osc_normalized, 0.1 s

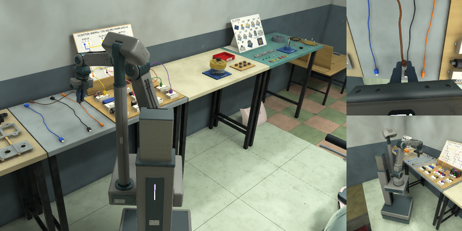R 291 423 989, -7 16 -98, 69 -70 -16, 12. Base. Camera -1247 -33 1808, 86 -2 -50, 0 -100 4

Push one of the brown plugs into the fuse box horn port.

[0.107, -0.145, -0.001, -0.093, -0.004, -0.007, 1.00, 0.000, 0.000, 0.000]
